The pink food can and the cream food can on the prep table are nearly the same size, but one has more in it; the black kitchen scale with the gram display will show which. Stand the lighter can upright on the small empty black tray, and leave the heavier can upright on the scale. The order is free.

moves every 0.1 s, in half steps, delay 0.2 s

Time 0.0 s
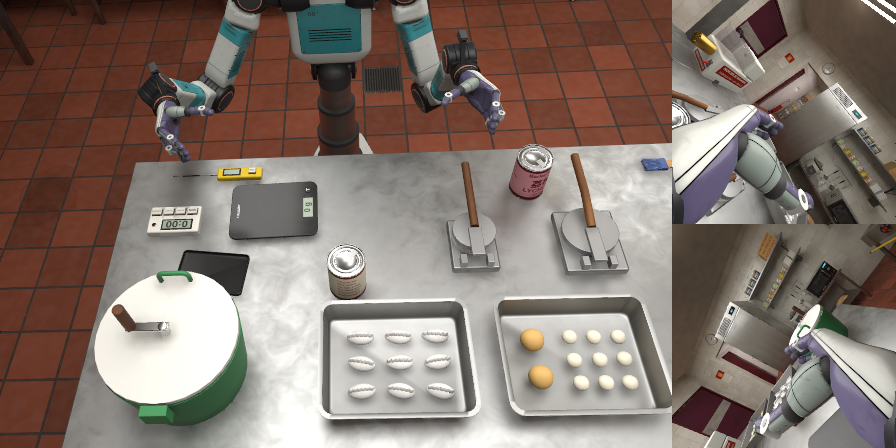C555 R408734482590486458458507409093t515490622i521603619m504605623r487605619l472601598e392796583 L559728482449489415414496551093t515510622i521397619m504395623r487394619l472399598e553803580

hold
L500496500
Re504496505 L500492500e483496493
Re509490508 L499484502e471490490
R499502502e512486511 L501478503e471482490
Re514482515 L502472501e477476491
Re516476516 L500468500e478470492
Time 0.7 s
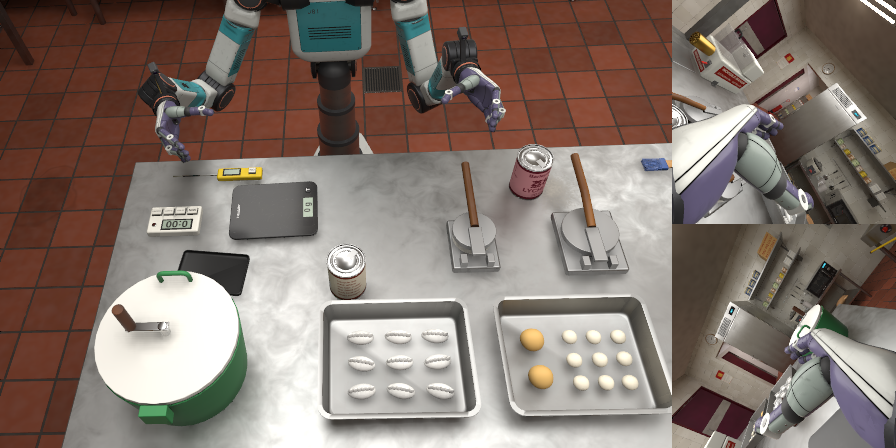C555 R408734482590486458458507409093t515490622i521603619m504605623r487605619l472601598e394794584 L559725482449488415414496551093t515510622i521397619m504395623r487394619l472399598e549800578

Re517474517 L499464502e477466494
Re517472517 L499462502e478462492
Re517470517 L500460500e481460492
Re519468515 L500460500e481460492
Re519468515 L502462501e482460495
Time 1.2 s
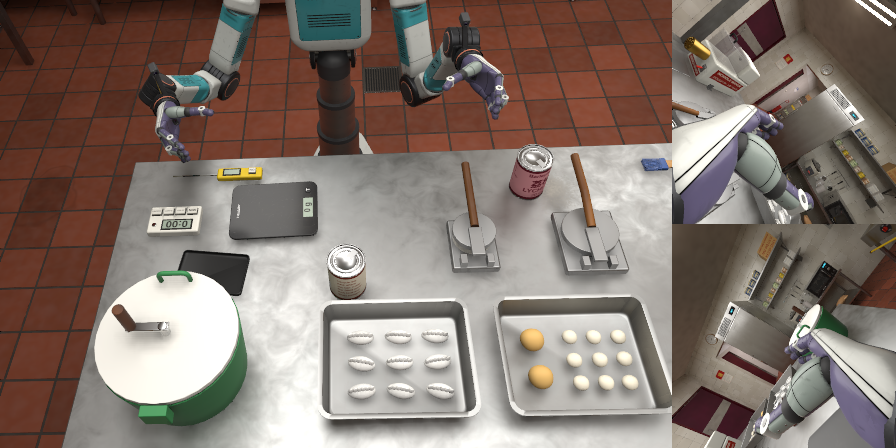C555 R408734482590486458458507409093t515490622i521603619m504605623r487605619l472601598e399787589 L559715482449489415414496551093t515510622i521397619m504395623r487394619l472399598e543791575

R500498500e515470513 L502464501e483462496
Re515472510 L500466500e485466494
Re513476509 L500470500e485470494
Re510480507 L500476500e486476495
R501498503 L500484500e487484494
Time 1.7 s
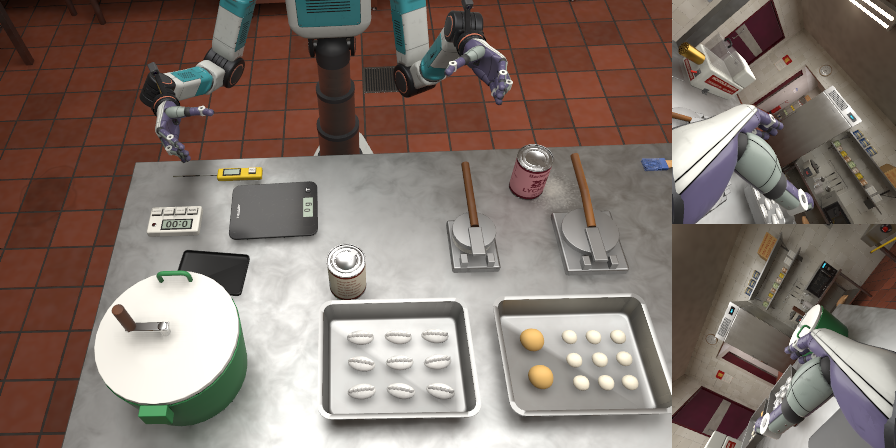C555 R408734481590486458458507409093t515490622i521603619m504605623r487605619l472601598e403779592 L559706482449489415414496551093t515510622i521397619m504395623r487394619l472399598e539781574

L500490500e487490494
R500498500 Le492496494
hold
hold
hold
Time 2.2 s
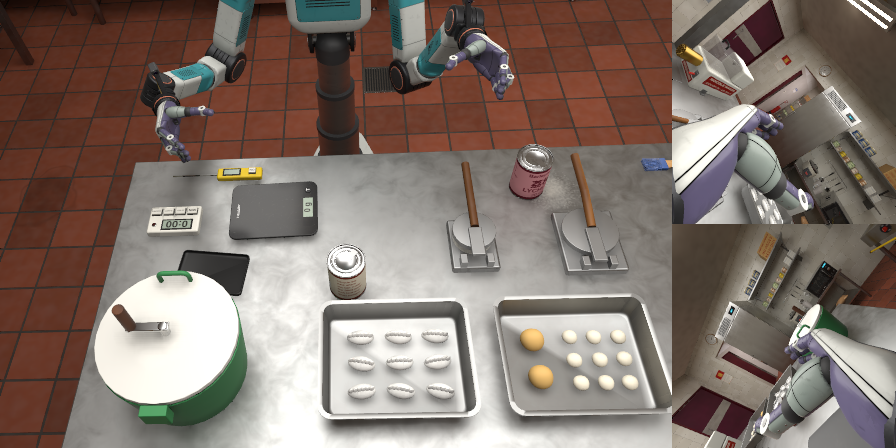C555 R408735482589486458458507409093t515490622i521603619m504605623r487605619l472601598e404777593 L559703482449489415414496551093t515510622i521397619m504395623r487394619l472399598e536778573

Rt500499500i500501500
Rt500494499i500508497m500504498r500501499
Rt499485495i500515492m500512493r500508496l500504498
Rt499478489i500523484m500517489r500519488l499511492
Rt501479485i500519484m500522483r500525482l497518484
Rt500487488m500515487r500516487l497517482
Rt500492491i500505493m500509491r500506494l498511488
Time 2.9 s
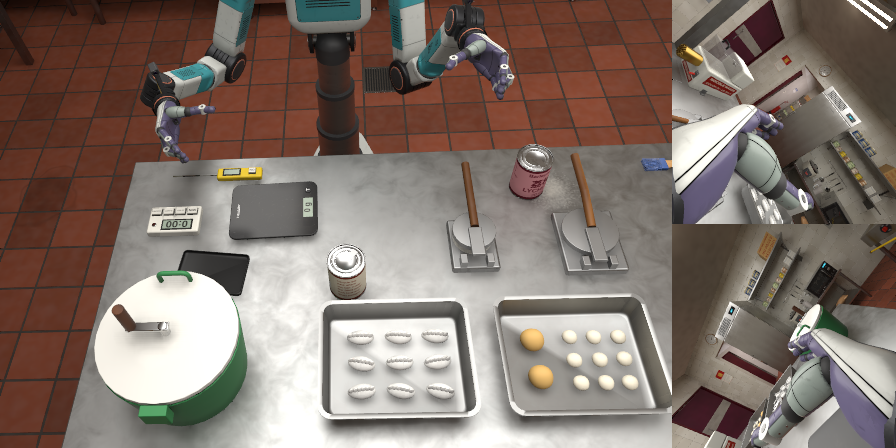C555 R408734482590486458458507409093t514474616i521622609m504619615r487618612l471608594e404777592 L559703482449489415414496551093t515510622i521397619m504395623r487394619l472399598e536778573

Rm500504496r500504496
Rl499503496
Lt500501500i500499500
Lt500506499i500492497m500496498r500499499
Lt499515495i500484491m500487493r500493496l500496498
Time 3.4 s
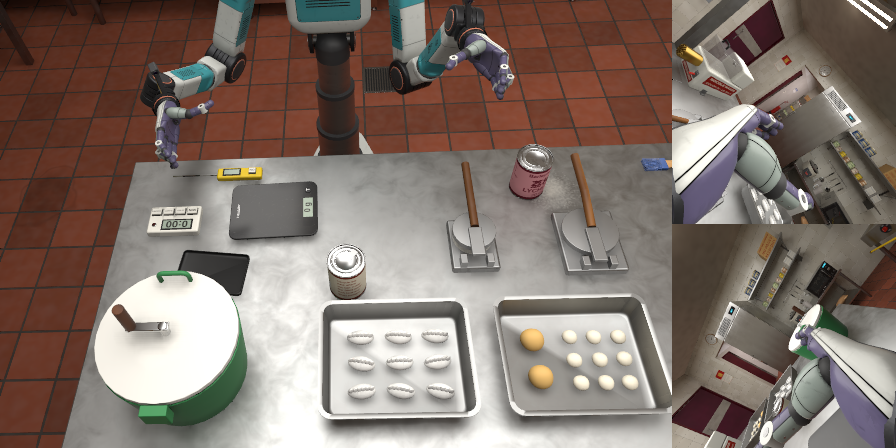C555 R408734482590486458458507409093t514463605i521630599m504632603r487632600l468623578e404777592 L559703482449489415414496551093t515510622i521397619m504395623r487394619l472399598e536778573

Lt499521489i500477483m500480487r500484491l499491494
Lt502520486i500480483m500481486r500480486l498484487
Lt501514487m500485486r500480485l497481481
Lt500508492m500491491r500490490
Lt499503496r500495495
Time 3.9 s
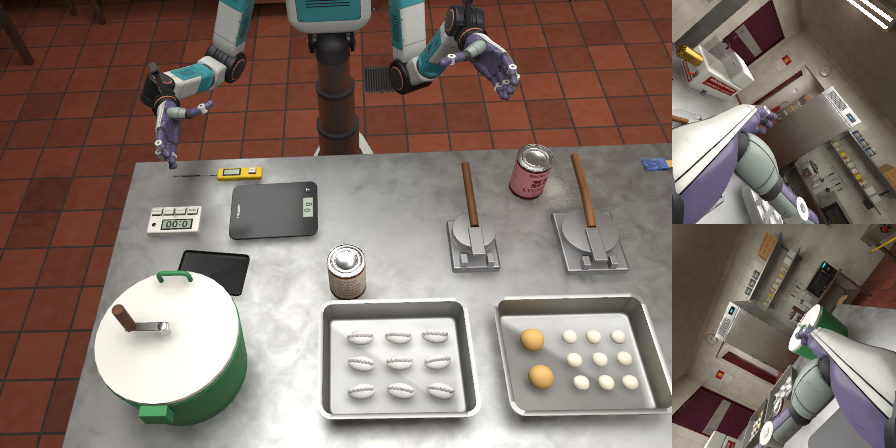C555 R408734482590486458458507409093t514463605i521630599m504632603r487633600l468624576e404777592 L559703482449489415414496551093t516532611i521372602m504374609r487377609l470387589e536778573

Lr500498497
R504498498502500501500t500502501i500497503m500497503r500495504l501498503 L503502502503500499500t500498500i500504503m500503503r500505504l501503504
R517500490504502505500t500506503i500494506m500494506r500492507l502495507 L511508505507498497500t500494504i500508507m500507507r500509508l502506508e531502514
R535502478505504511500t501509506i500491508m500491508r500489509l503493509 L522518508512494496500t500491506i500511509m500510509r500512510l503509510e559502531
R557502464507504517500t501509508i500490509m500489509r500489509l503492510 L535530512519492494500t500491508i500511509m500511509r500511509l502509510e579498540
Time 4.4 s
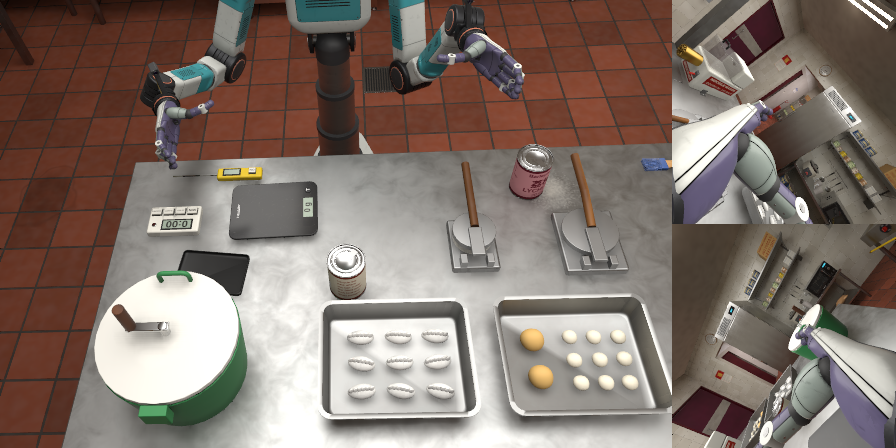C555 R409734481589487457458508410093t514464606i521629600m504631604r487630602l468623578e404777592 L560704482449490414414496551093t515536606i521371601m504369604r487371603l469378579e539778574

R571502454512504521500t500512509i500489509m500489509r500489508l502491509 L546538517526490491500t500488508i500511508m500511508r500510507l501509509e573494536
R580504448513506524500t500511506i500489508m500489508r500495504l501491509 L551542518530488489500t500490506i500510507m500510507r500505503l501504504e557490527
R585506444515508525500t500509505i500495504m500495504r500495504l500496504 L552544516530488489500t500491505i500504503m500505504r500504502l500503502
R586506443516508526500i500498501m500499500r500496502l500497503 L554546517532488488500m501500500r500502501l500502502
R585504444515508527500t500505503i500494502m500497500 L554546517532488488500t500495503i500504502m500503501
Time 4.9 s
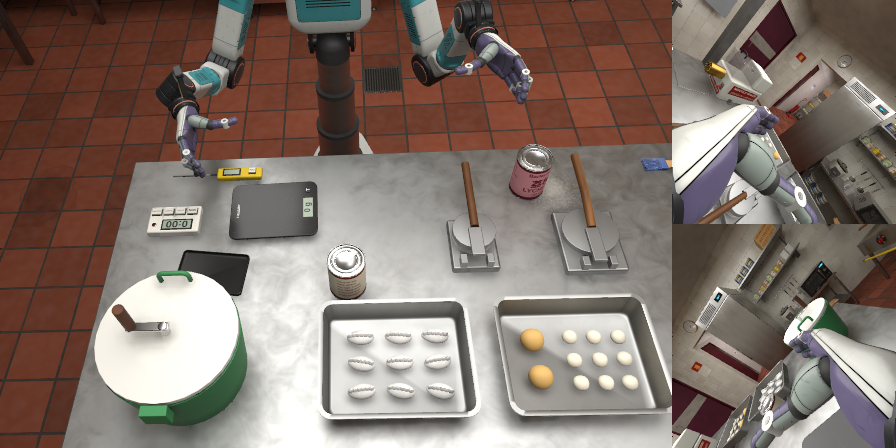C555 R424736470589505454454508412093t515478616i521615612m504617616r487616613l471612591e405776584 L570713485457510410410493543093t515523616i521386613m504384616r487386614l471390592e554777581

R585504444513508526500t500493496i500498501m500498501e532486425 L554546517532488488500t500507496i500502501m500502501r500500501
R586506443515508525500t500496497m500498502e528480424 L552546516531488490500t500504497
R584506441516508526500t500499499e520470422 L552546516531488490500t500500499i500499500
R586504443515506527500t500511503i500496501m500498500e515460418 L553548515532488488500t500486504i500505502m500503501
R585506444513506526500t500500499i500499500m500499500r500502499e506452417 L551552514532488488500t500500499i500499500m500500501
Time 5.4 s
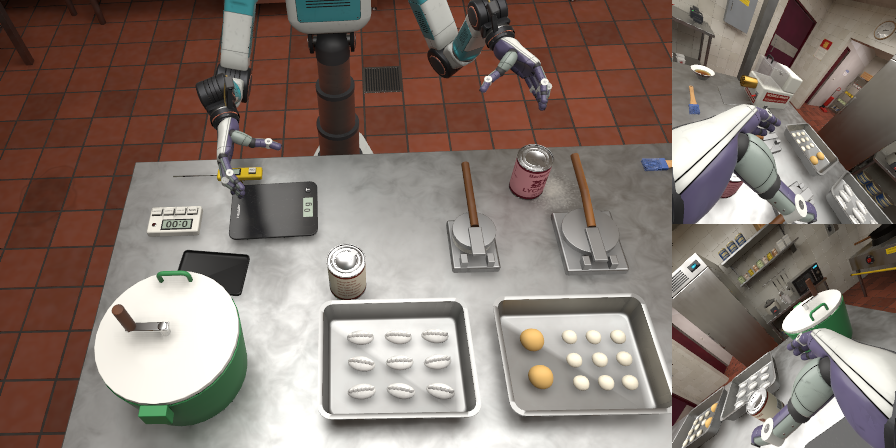C555 R450739453580534450445509417093t515480617i521611615m504612619r487612615l471608594e415771559 L586729491471543415405492529093t515521617i521390615m504388619r487387616l471392594e567773587

R585510444513508526500t500501500r500501500e512444416 L548554511532488488500t500501500i500499500m500499500
R584514441515508527500t500497499i500502499m500501500e520436414 L546558507532488488500i500497499m500499500
R584520441515506527500t501499500r500499501e523428414 L545564502530488489500t502501500
R579532442515508527500t500499500i500501500e527422419 L539572496528488490500t500499500
R565544448515508525500e544434436 L528568490523490491500t499500500
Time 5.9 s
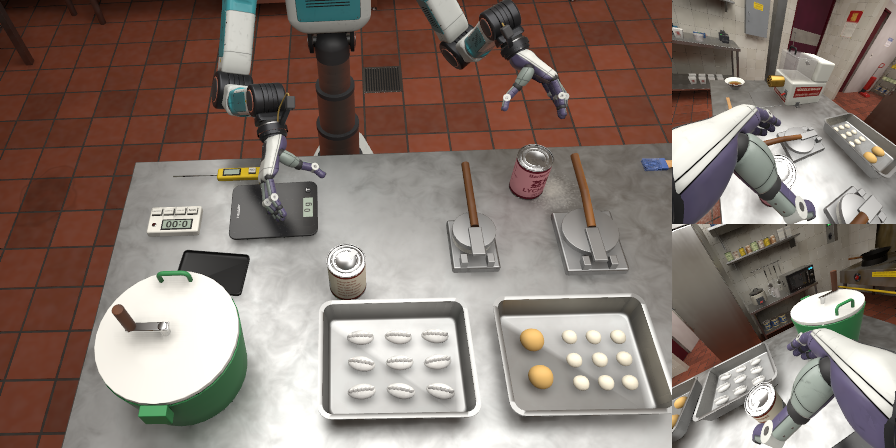C555 R473743436564560452438505422093t515483618i521610615m504612619r487613615l471608594e420755536 L601745494486570430401496516093t515517618i521389615m504388619r487387616l471392594e575770590

R548556455514506522500t499500500e558458462 L515552489516494494500t499500500
R533560467512504518500e554474479 L506534492509496497500
R519550479508504513500 L502514497
R507534490504502508500
R501516498
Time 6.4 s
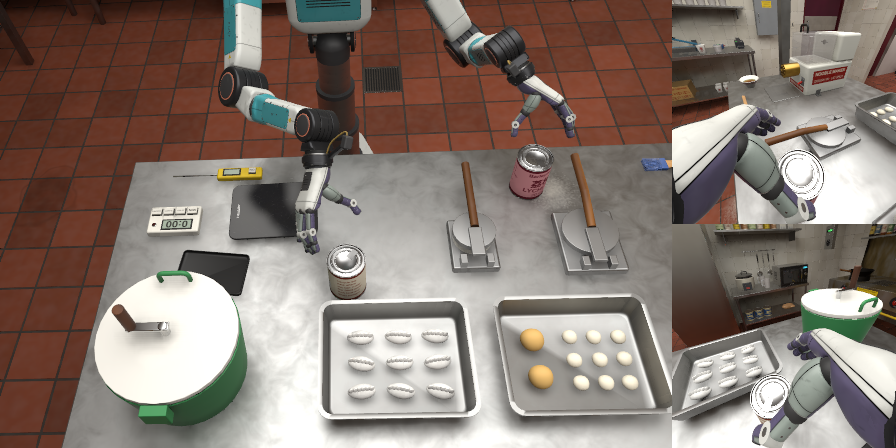C555 R486757424547577457432500426093t515483618i521611615m504612619r487612616l471608594e432743525 L607760492495581441400500509093t515517618i521389615m504388619r487387616l471392594e575769590

hold
hold
hold
R502512497 L496512495
R506528492 L494526488
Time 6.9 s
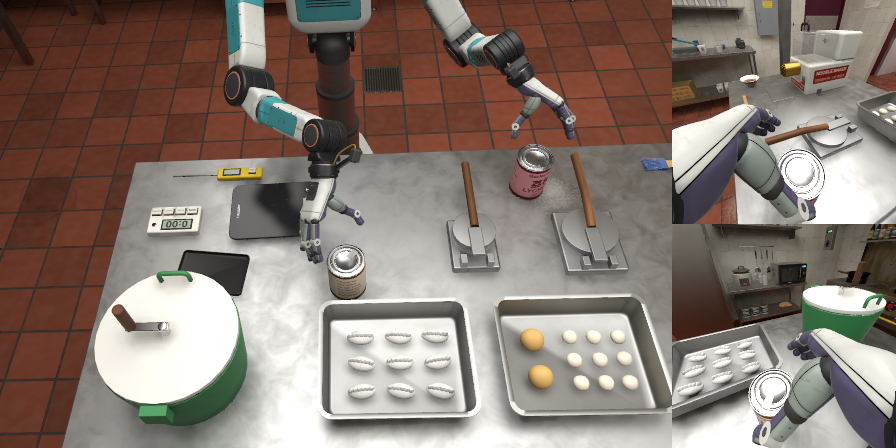C555 R487761423545579458432500427093t515483618i521611615m504612619r487612616l471608594e433744525 L607760492495581441400500509093t515517618i521389615m504388619r487387616l471392594e575769590

R512546486 L494544481
R514554483 L494556477
R515550486 L496552478e487508501
R512540489t500502501i500499501m500499501r500498501l500493505 L497540483t500498500i500503501m500502501r500505502l500507505
R509530494t500505503i500495503m500495503r500495503l500491506e511494495 L500530490t500495503i500506504m500506503r500508504l500509506
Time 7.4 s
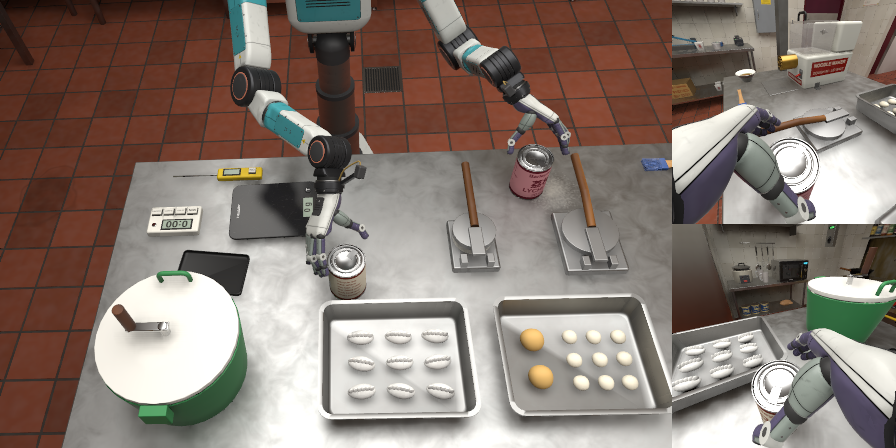C555 R490773419545579458432500427093t515483618i521611615m504612619r487612616l471608594e438744526 L605772486494581441400500509093t515517618i521389615m504388619r487387616l471392594e571772590

R505522496t500509504i500492504m500492504r500491504l501490506e503490495 L498522492t500492503i500509504m500509503r500511503l501510506
R501512496t500511503i500490504m500490503r500489503l501491505e502494497 L499512494t500490503i500510504m500511502r500511502l501509505
Ri500490504m500489502r500489501 Li500510503m500511501r500511500l501508504
Rt500507500i500498501m500489500r500490500l500496502 Lt500493501m500510501r500510500l500507503
Ri500504499m500489500r500490500l500496502 Lt500495500i500504501m500510500r500510500l500507503
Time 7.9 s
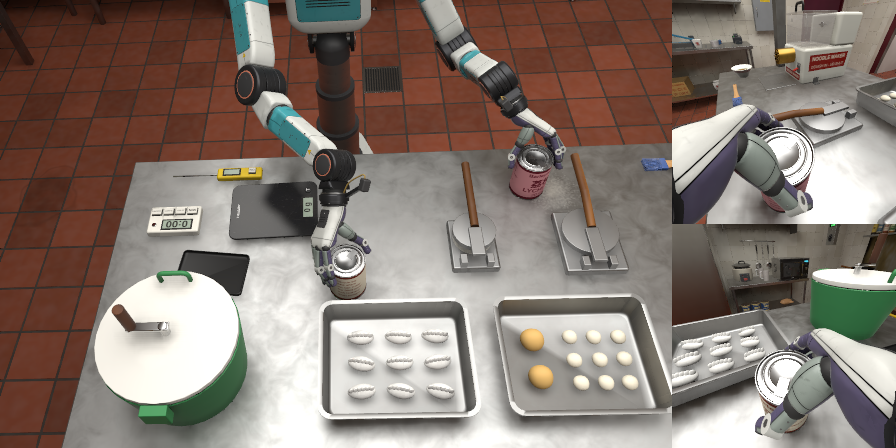C555 R491778418545579458432500427092t515494622i521602619m504601623r488600620l472595602e440743525 L605777484495581441400500509091t515506622i521401620m504400622r488402619l472405602e570772590

R501500503t500504500m500489500r500490500l500494502 Lt500494500i500492498m500510500r500511500l500508503
Rt500506500m500500501r500489500l500492503 Lt500501500m500511500r500505500l500507502
Rt500507500m500501500r500501500l500492503 Lt500493501i500497499m500501500r500495500l500494498
Rt501516501i499491503m500496500r500504500l500505498 Lt501475500i500509502m500505500
Rt501531498i499483504m500490499 Lt502458496i499518503m500509499r500496500
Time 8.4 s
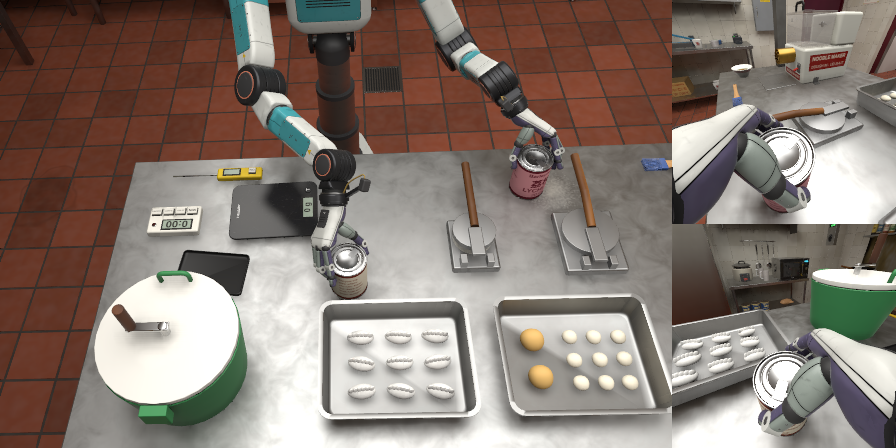C555 R491778418545579458432500427086t515499622i521606618m504594623r487591619l472586605e440743525 L605777484495581441400500509086t515504622i521396619m504409623r487410619l472414605e570772590

Rt502542494i499477505m500485499r500497500 Lt502457494i499518503m500513499r500501500
R498498499i500481503m500485499r500495501 Li499516503m500518499r500506501
Rt502542493m500484499r500494501l500499500 L502498501m500519498l500501500
R498498499t503543492r500497500 Lt501459493i500517503r500505500
Rm500486499r500497500
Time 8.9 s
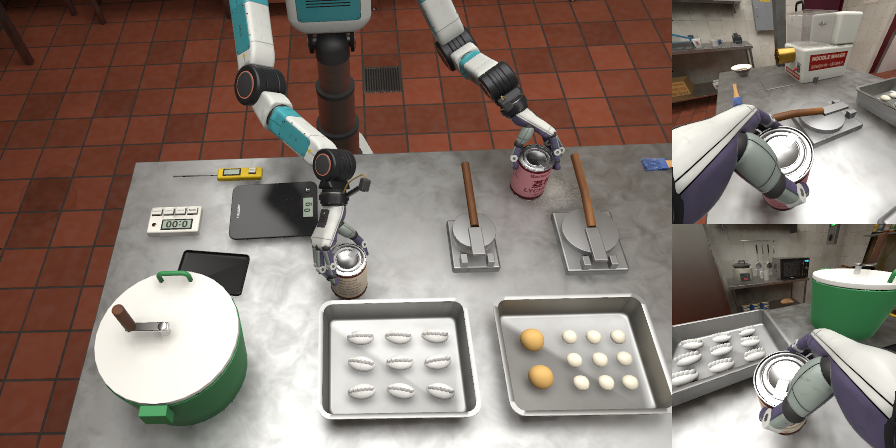C555 R491778418545579458432500426080t515501623i521599620m504593623r487591620l472593603e440743525 L605777484495581441400500509079t516499623i521402621m504407623r487408620l472407603e570772590

hold
Rt502543492m501486499r501499500 Lm501517499r501500500
R500490500 Lr500498500
R500474500
R493450507 Li499517503r500503500
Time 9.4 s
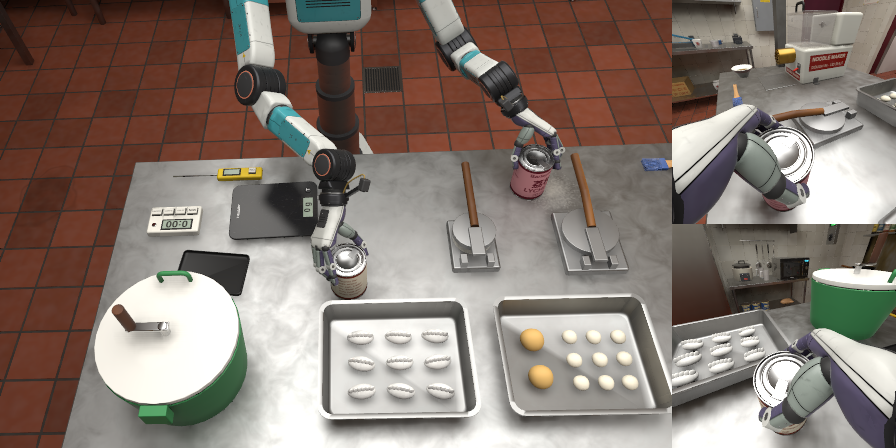C555 R491778418545579458432500427080t515501623i521599621m504593623r487592619l472592603e440743525 L605777484495580441400500509079t515499623i521402621m504408623r487408619l472407603e570772590

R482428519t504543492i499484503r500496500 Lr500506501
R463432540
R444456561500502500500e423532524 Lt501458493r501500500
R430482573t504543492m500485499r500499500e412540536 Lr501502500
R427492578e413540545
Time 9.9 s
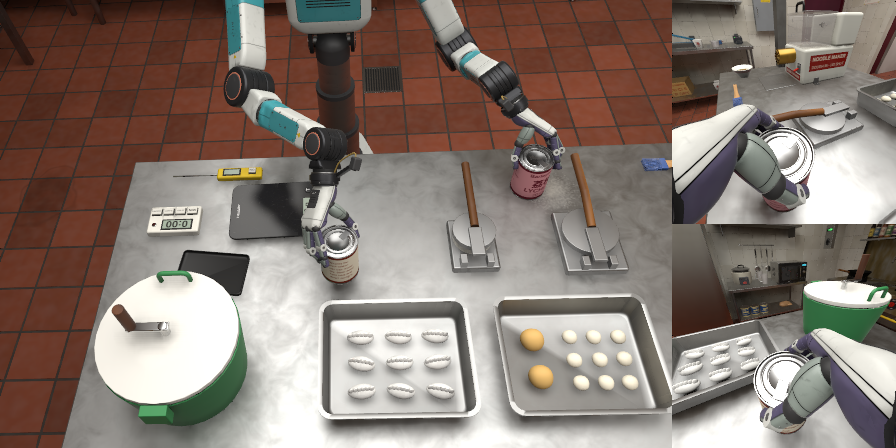C555 R483764426544579457431500427080t514501623i521599620m504593623r487592619l472592603e428746527 L605777484495580441400500509080t515500623i521402621m504408623r487409620l472407603e570772590

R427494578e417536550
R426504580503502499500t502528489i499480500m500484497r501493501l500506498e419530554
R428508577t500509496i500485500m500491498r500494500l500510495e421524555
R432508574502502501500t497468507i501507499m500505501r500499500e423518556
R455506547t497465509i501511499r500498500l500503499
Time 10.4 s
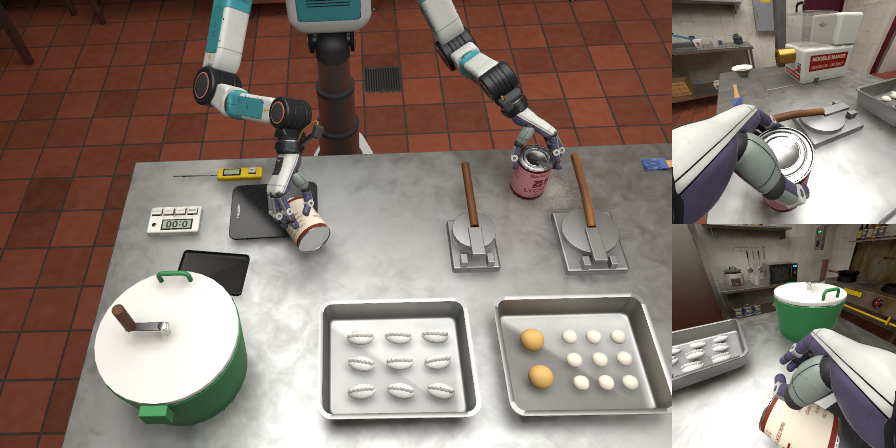C555 R463763447544578457430500428010t518548613i520573623m504572621r488587620l472597601e405755541 L605777484495580441400500509080t515500623i521401621m504408623r488409620l472407603e570772590

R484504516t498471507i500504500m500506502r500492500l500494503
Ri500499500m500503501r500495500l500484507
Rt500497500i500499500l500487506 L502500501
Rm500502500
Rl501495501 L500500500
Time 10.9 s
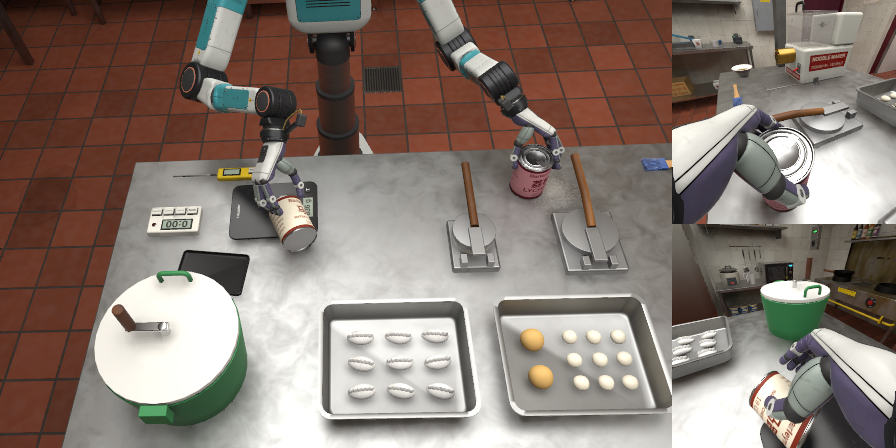C555 R458764452544579457430500429052t515514622i521581623m504581623r487582620l472589604e399756546 L605777485495580441400500509080t515500623i521402621m504408623r488409620l472407603e570772590

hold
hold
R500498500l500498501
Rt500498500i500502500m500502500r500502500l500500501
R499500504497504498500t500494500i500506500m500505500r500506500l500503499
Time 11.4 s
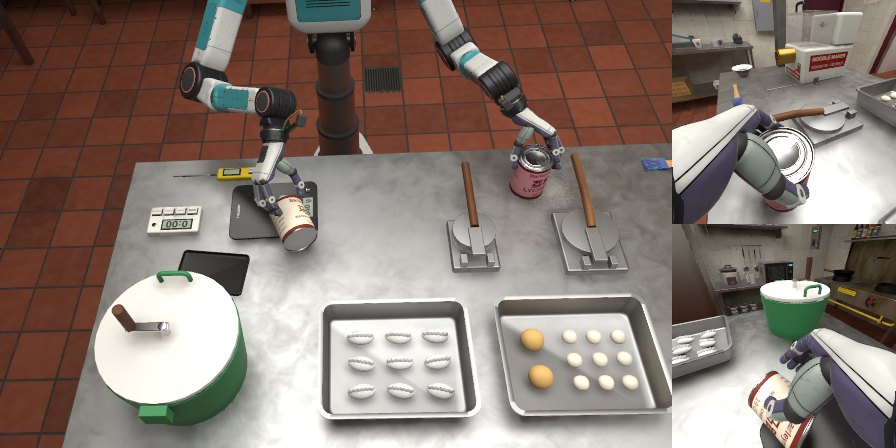C555 R458764452544579457430500429053t515513622i521582623m504582623r487582620l473584606e399756546 L605777485495580441400500509080t515500623i521402621m504408623r488409620l472407603e570772590

R496502509493506495500t500491500i500509500m500509500r500509500l500508497
R494504515488510492500t500489500i500510499m500511500r500511500l500509497
R494506520485516490500t500489500i500510498m500511500r500511500l500508497
R494508523482520488500t500489500i500510498m500511500r500511500l500508497
R493508524481520485500t500489500i500510497m500511500r500511500l500508496
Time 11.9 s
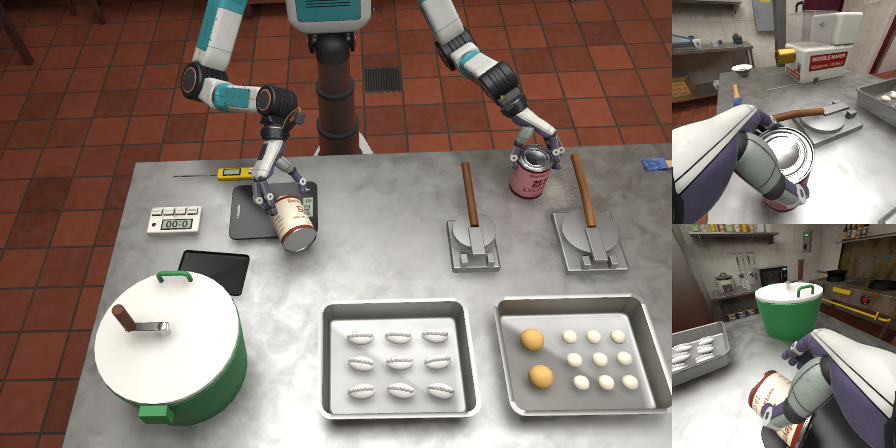C555 R457764455544573447424498435077t515501622i521593622m504594623r487595620l473592603e399760551 L605777485495580441400500509080t515500623i521402621m504408623r488409620l472407603e570772590

R492510526480520484500t500488498i500510496m500511498r500511498l500508496
R493510524480520486500t500488496i500512494m500511496r500511496l499510494
R494508523482520488500t500489495i500511494m500511494r500508495l499512492 Li499516503m502516499r499502500
R494508520484518489500t503491495i500511493m500509494r500509494e510518531
R495506514487514491500t500494497i500505496l500505496
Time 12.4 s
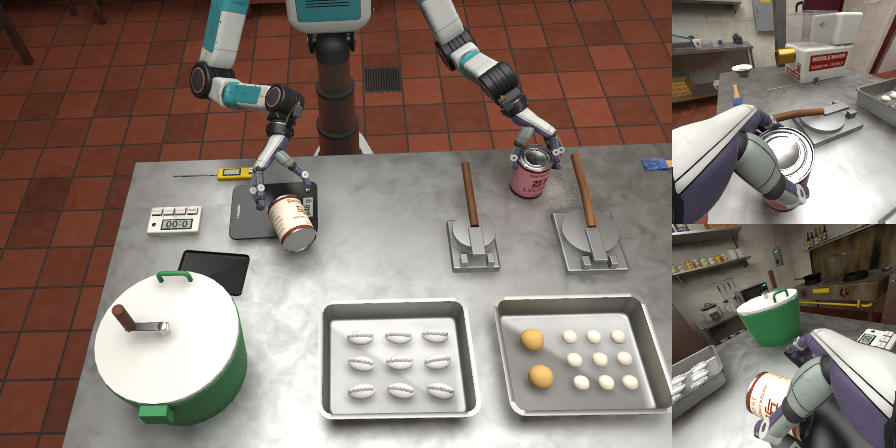C555 R455766461540556427413499451093t515484619i521610616m504611620r487611616l472606595e402768562 L605777485495580441400500509080t515500623i521402621m504408623r487409620l472407603e570772590

R499504509492508494500l500503498 Lr499500500
R499502504t498499500
R499500502498502499500
hold
Lm500516498r501501500
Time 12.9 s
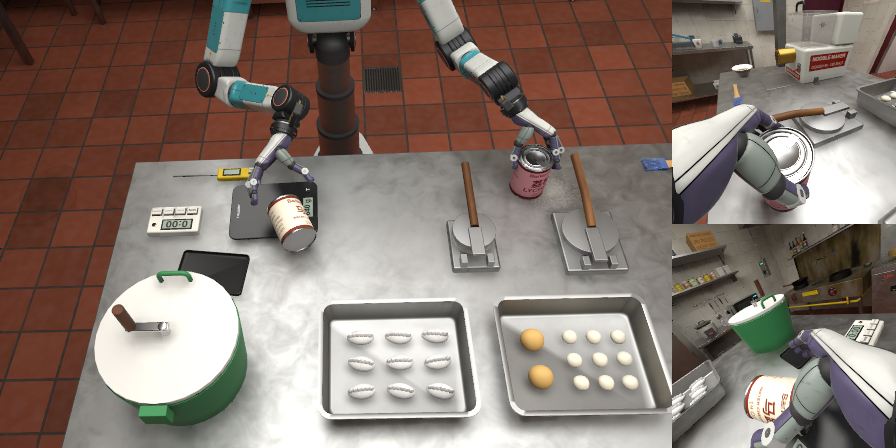C555 R454767463537548421410500457093t515478616i521615612m504616616r487617612l472612590e403770566 L605777485495580441400500509080t515500623i521402621m505408623r486409620l472407603e570772590

hold
hold
R502498501
hold
R502500501
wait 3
R502512497t500502501i500498502m500498502r500498502l500498501
R503528492t500505502i500499500m500499500
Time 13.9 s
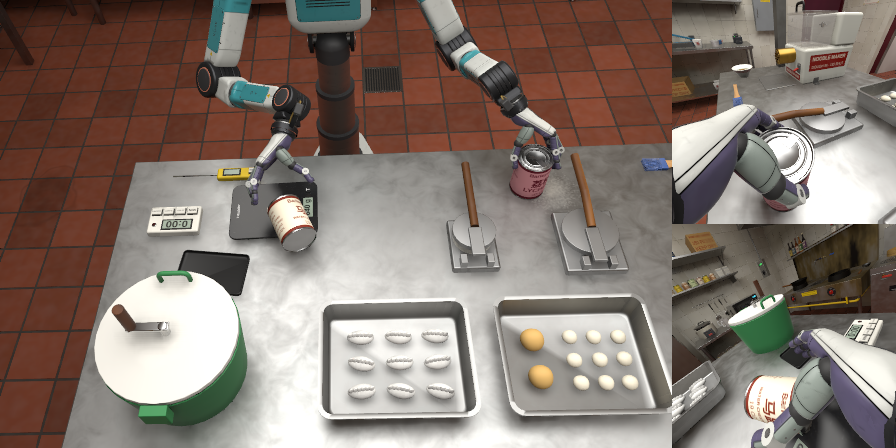C555 R454767463537548421410500457093t515478616i521615612m504616616r487617612l471612590e404771566 L605777485495580441400500509080t515500623i521402621m504408623r487409620l472407603e570772590

R504546488t500502500i500501500m500500501r500499501l500499501
R505556486t500501500i500499500m501500500r500499500e505504503
R505550486t500506502i500496502m500498501
R505538486t500499500i500499501m500499501r500496502l500499501
R506528492t500502501i500497502m500496503r500493504l500495504
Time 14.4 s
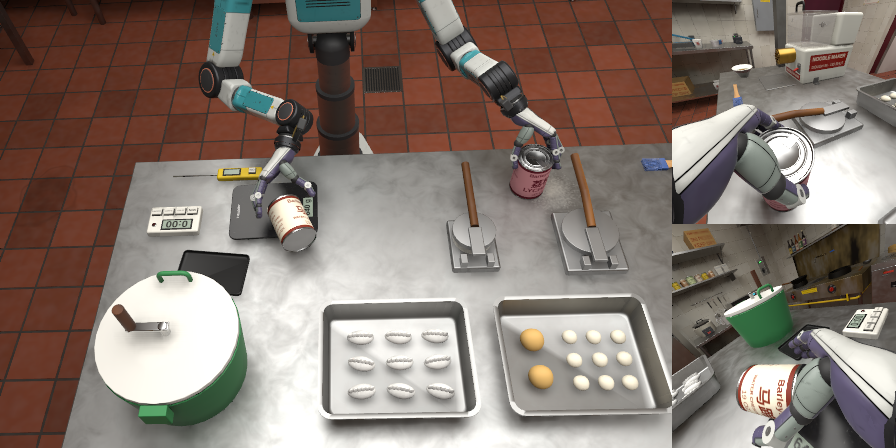C555 R455779460537548421410500457093t515482617i521613613m504615617r487615614l472611592e405772567 L605777485495580441400500509080t515500623i521402621m504408623r487409620l472407603e570772590

R505520493t500503503i500495504m500493505r500491506l500492506
R502510497t500508504i500491505m500490505r500490504l500491506
Rt501509503i500490505m500489503r500489502l500492505
Rt501508501i500490504m500489501r500499500l500492504
R500500500i500491503m500490500l500494503
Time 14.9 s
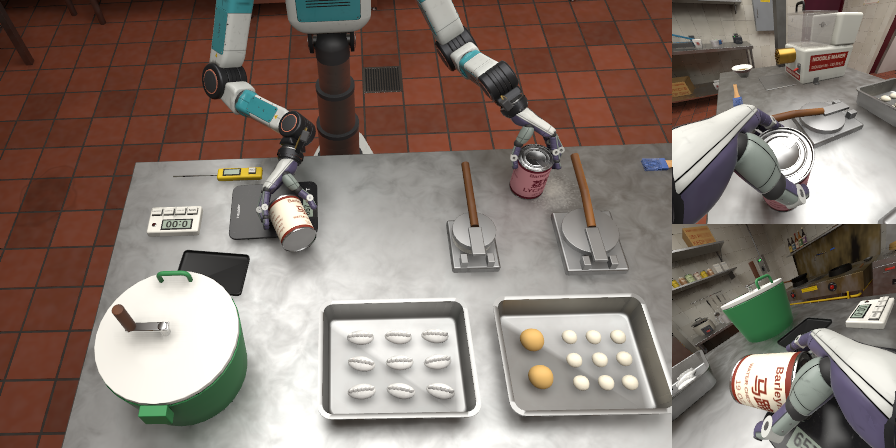C555 R456784458537548421410500457093t514488621i521606618m504607622r487605619l472602598e407772567 L605777485495580441400500509080t515500623i521402621m504408623r487409620l472407603e570772590

Rt500504500i500493502m500490500
Rt500505500i500495501m500495500r500502500
Rt500506501i500507498m500500501
Rt500508500r500501500
Rt500510500i500508497
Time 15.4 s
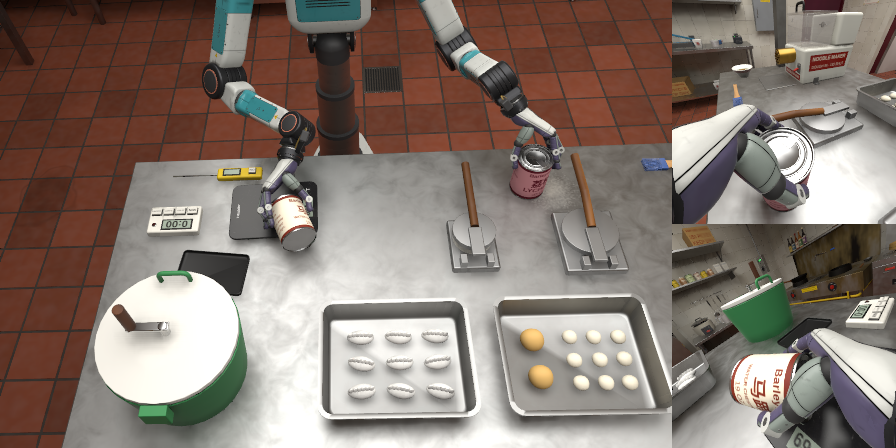C555 R456784458537548421410500457083t515498622i521596621m504596622r487607619l472595602e407772567 L605777485495580441400500509080t515500623i521402621m504408623r487409620l472407603e570772590

Rt500511500
Rt500507500i500496501m500496500r500497501l500508496
Rt500522499i500487504m500491500r501494502
R500496500t501537495i499480505m500486500r501492503l500505497
Rt502540493i499482503m500485500l500499500
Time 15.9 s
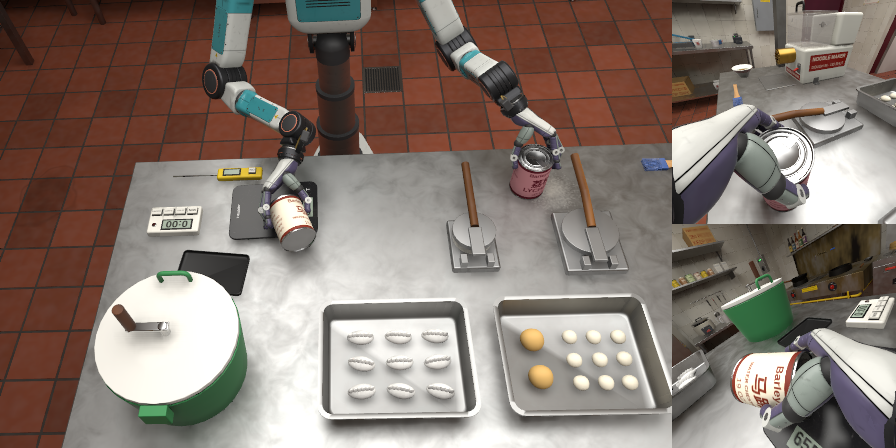C555 R456784458537548421410500457079t516504622i521599620m504598623r487606619l471601599e407773567 L605777485495580441400500509080t515500623i521402621m504408623r487409620l472407603e570772590

R498496499t502542491i499482502m501483499l500499501 Lt503458493i499515503r500501500
R500488500l500501499
R500476500t501543490i500484502
R500462500i500485502l500499500
R500454500r501494502l500498501e492492487
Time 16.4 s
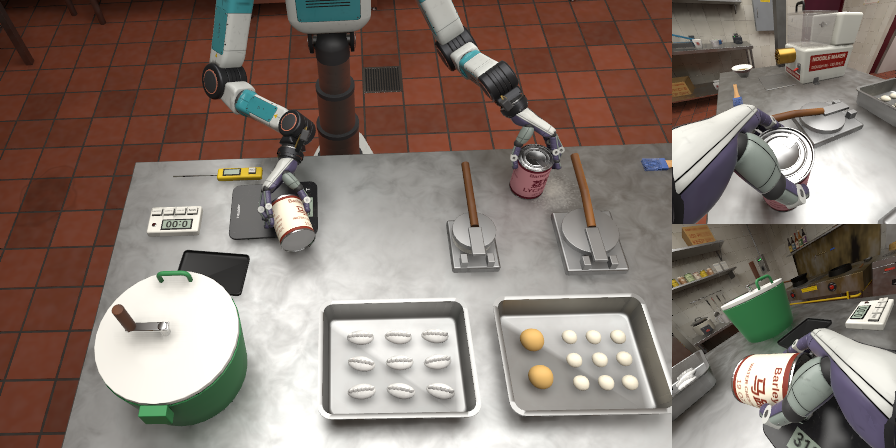C555 R456782458537549421410500457076t516504623i521594622m503596623r487605620l471602598e407772567 L605777485495581441400500509080t515500623i521402621m504408623r487409619l472407603e570772590

R501456503
R499466502t501542489l500502499
R500482500
hold
hold
